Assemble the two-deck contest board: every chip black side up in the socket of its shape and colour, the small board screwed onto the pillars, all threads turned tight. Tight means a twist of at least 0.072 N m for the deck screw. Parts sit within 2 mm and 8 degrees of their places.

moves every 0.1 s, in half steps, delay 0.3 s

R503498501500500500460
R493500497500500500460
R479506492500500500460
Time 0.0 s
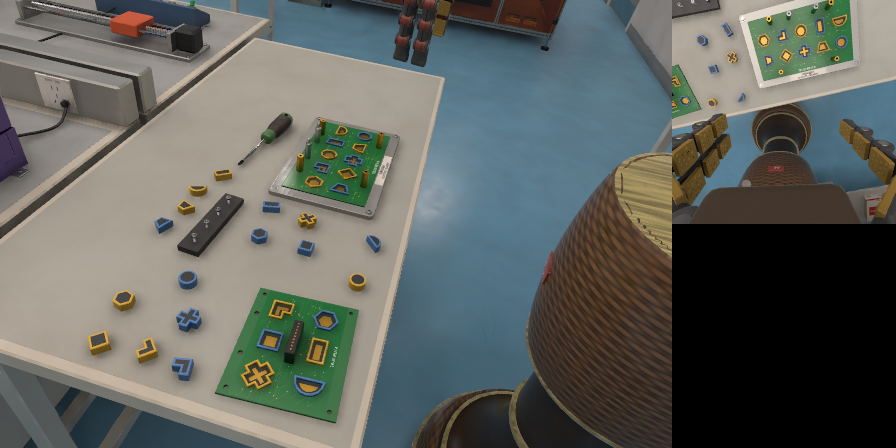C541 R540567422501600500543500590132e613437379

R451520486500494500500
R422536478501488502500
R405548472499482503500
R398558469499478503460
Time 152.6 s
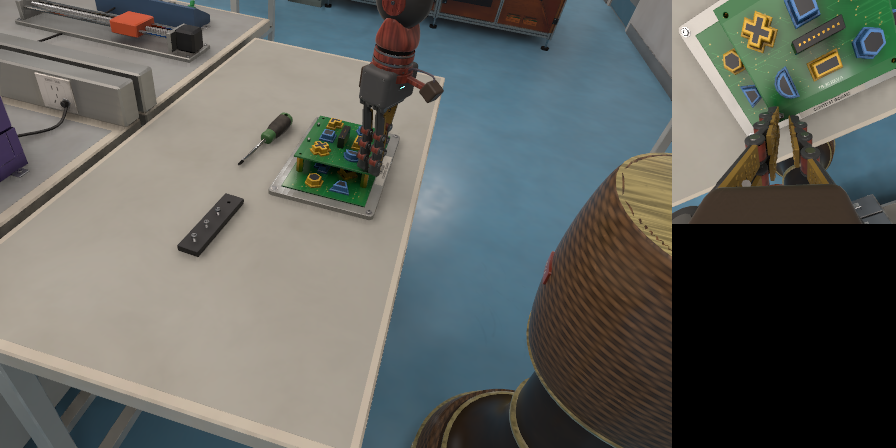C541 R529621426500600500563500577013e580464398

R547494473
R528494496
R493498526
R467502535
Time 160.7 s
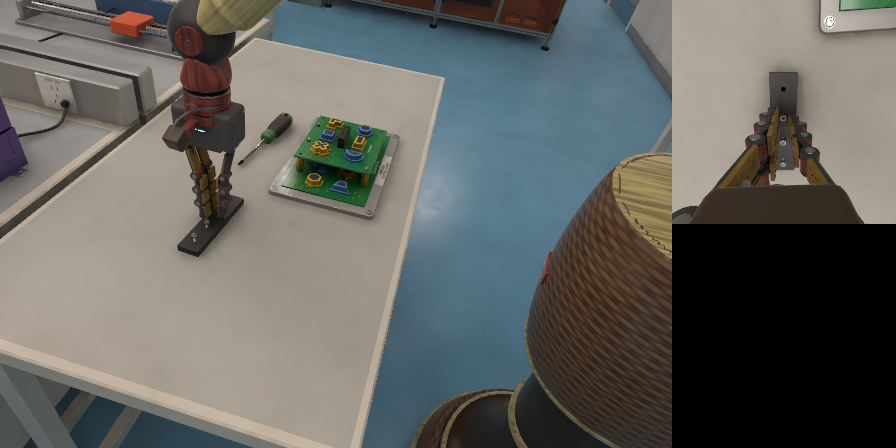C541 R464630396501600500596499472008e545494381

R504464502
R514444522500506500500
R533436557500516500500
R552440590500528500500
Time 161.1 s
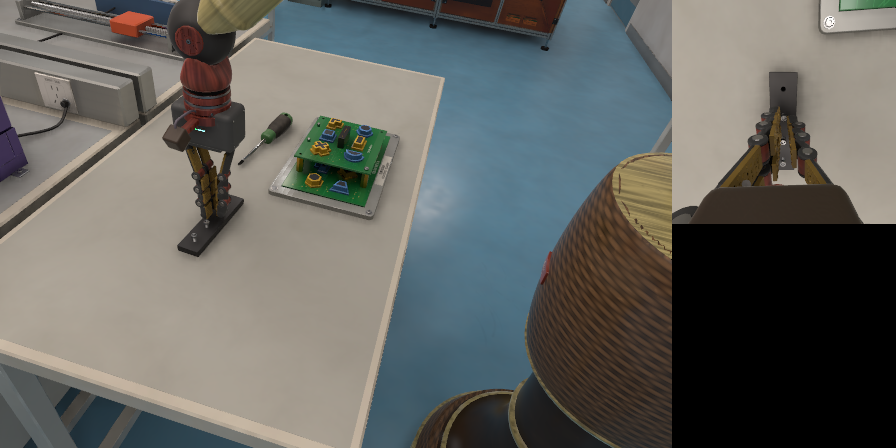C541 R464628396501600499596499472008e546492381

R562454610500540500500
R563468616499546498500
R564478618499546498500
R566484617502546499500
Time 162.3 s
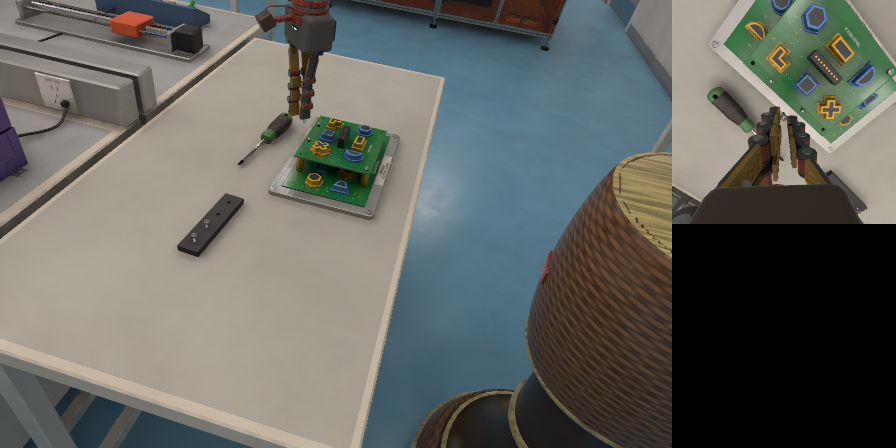C541 R498612459500600499545499411008e569479414

R506506510502500499500
hold
R502496496
hold
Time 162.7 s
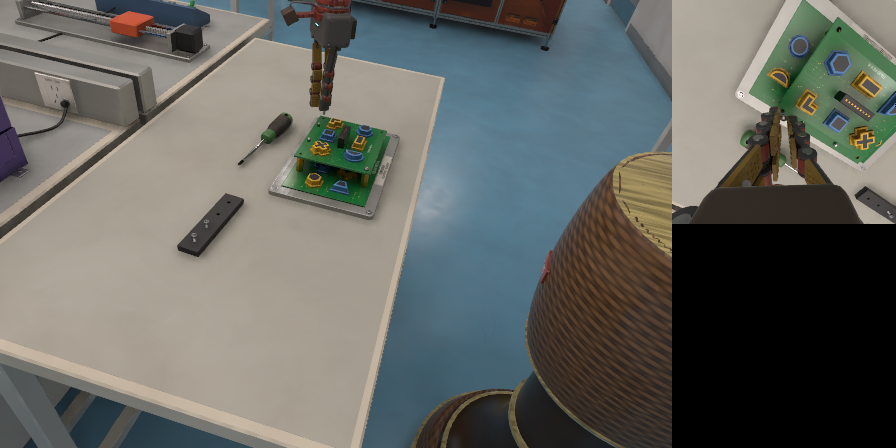C541 R504616471500600498536499407008e570482419

hold
hold
R500496496
hold
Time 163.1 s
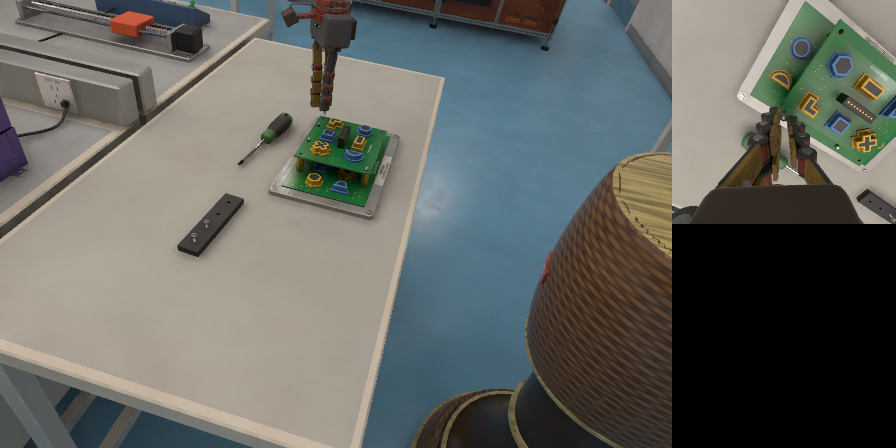C541 R505616471501600499536499407008e570482419

hold
hold
R502502499
R502508496
R502512496
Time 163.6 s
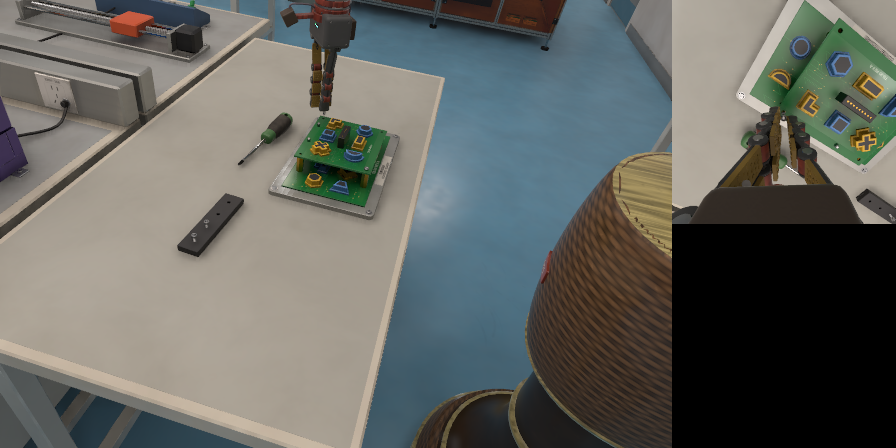C541 R504616470501600499536499407008e570482419

R501508497
R502502499
hold
hold
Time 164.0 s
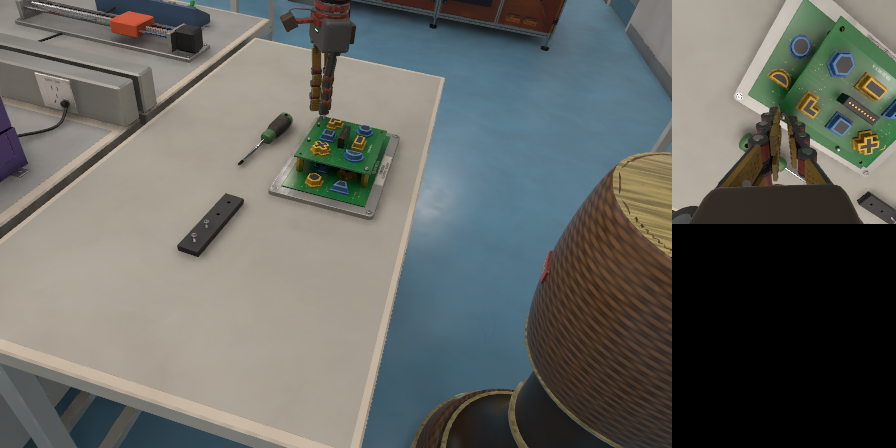C541 R504618470501600499536499407008e570483420

hold
R500504500
R500510500
R500512500
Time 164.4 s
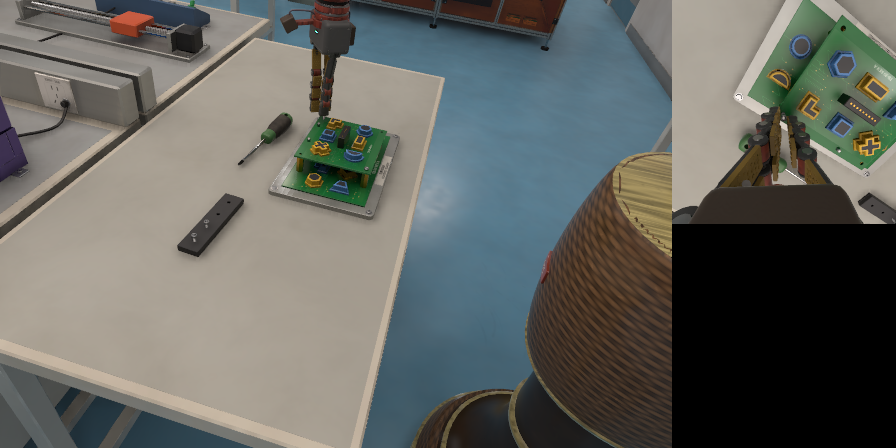C541 R504618470501600499536499407008e570483420

R500508500501506502500
R503502501501540502500
R501500502500574500500
R502500503499592498500
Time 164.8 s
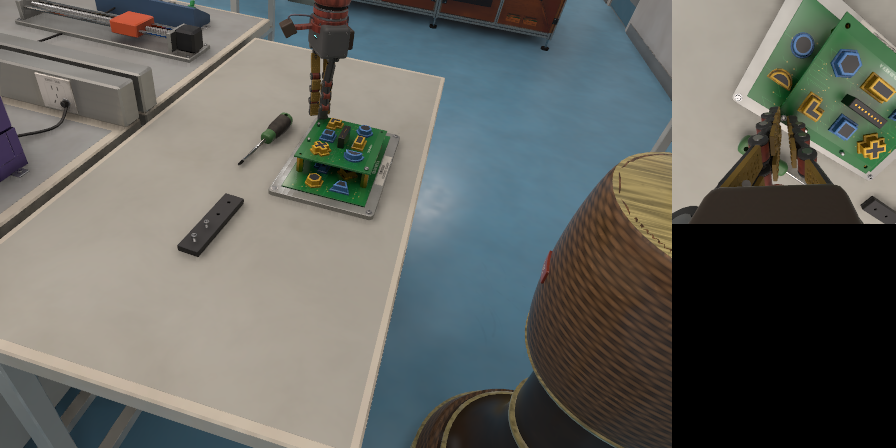C541 R504621471500600499534499406008e569485420

R504498502500588500500
R503498501500556500500
R504498500500522500500
R503498498
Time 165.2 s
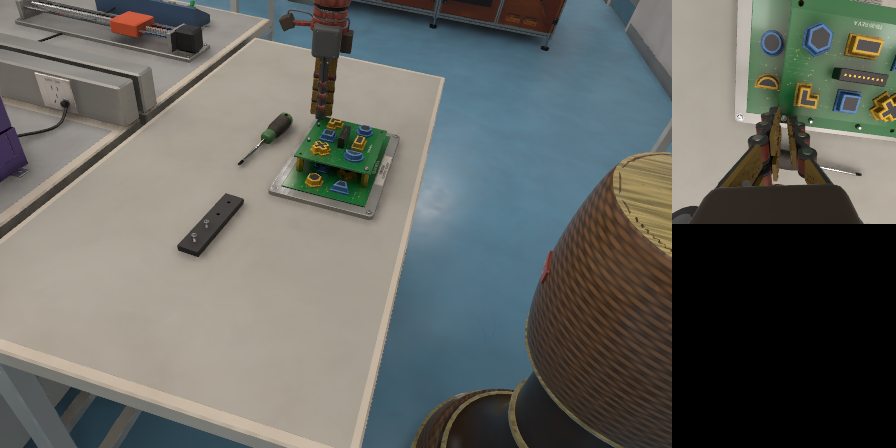C541 R504621472500600499476499403008e569485421

hold
R503498498500500500505
hold
hold
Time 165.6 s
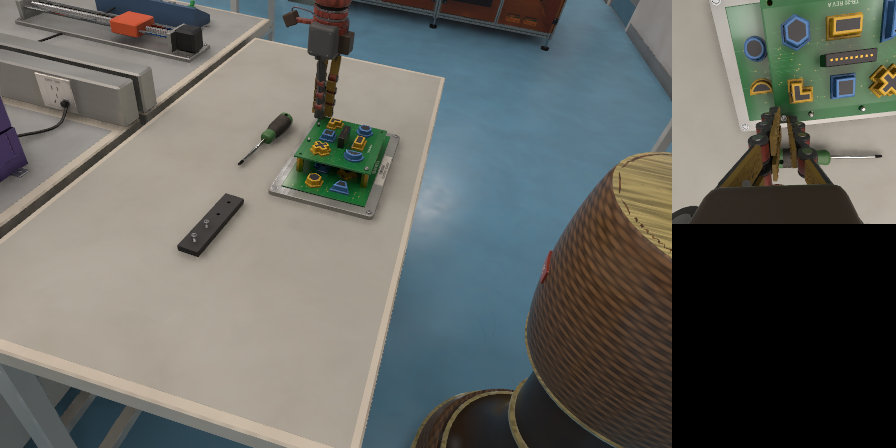C541 R504621472500600499467499406008e569485421

hold
hold
hold
R498496501
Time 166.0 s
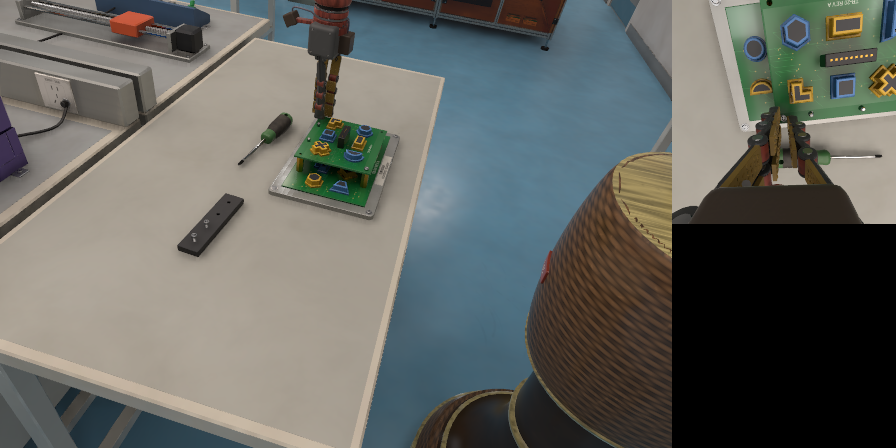C541 R505621471500600499467499406013e569485421

R485496510
R473496517
R475496506
R492496486
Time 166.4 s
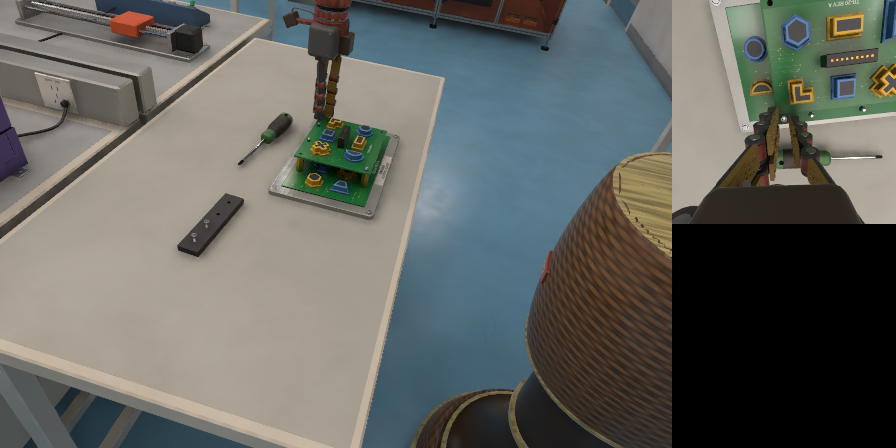C541 R503621472500600499467499406013e568487421

R520496476
R545496477
R549498488
R531496504
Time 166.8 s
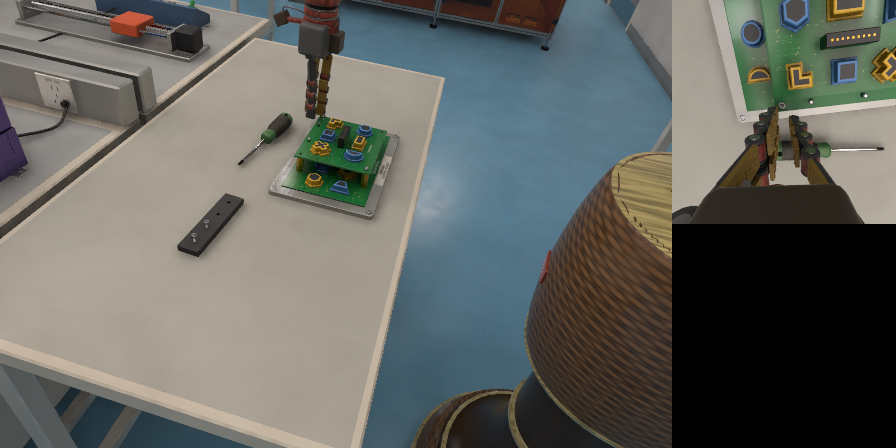C541 R501622472500600499467500406014e567487421

R484496520500500500500
R450496522
R453496511
R482498490
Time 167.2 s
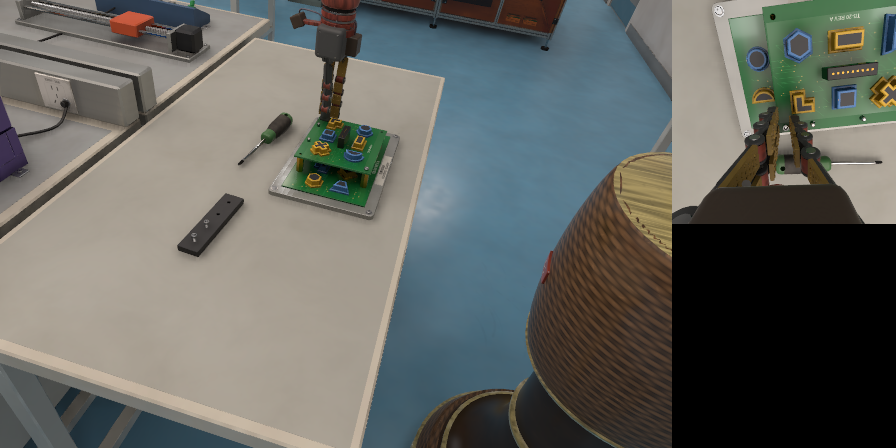C541 R506621472500600499467499406014e569485421

R521498477
R546496476
R549496488
R531498504
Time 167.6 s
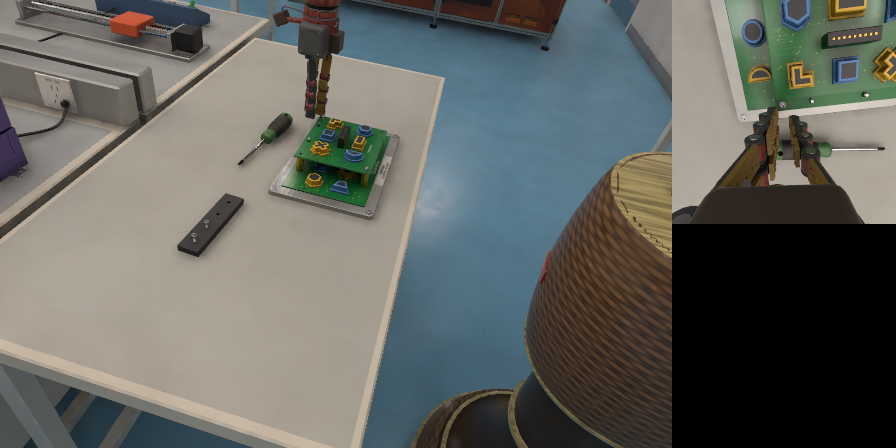C541 R500622473501600499467499406013e567488421

R484496520
R450498522
R451496512
R480498491
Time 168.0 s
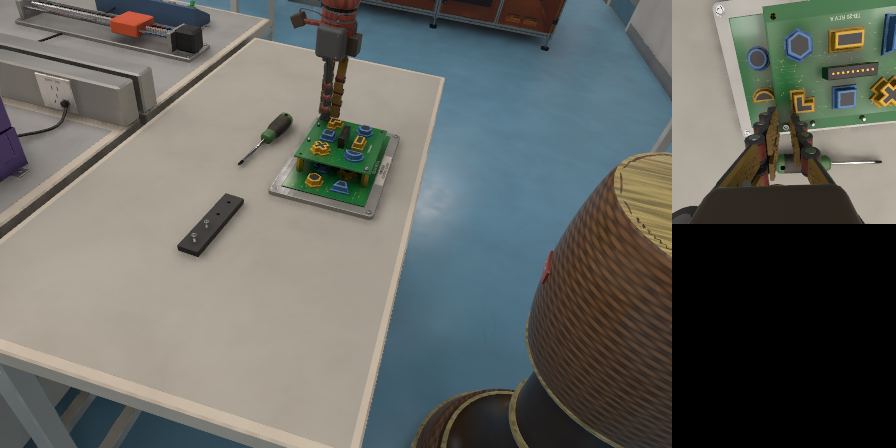C541 R506621472500600499467499406014e570485421

R523496476
R548496475
R547496489
R529498505
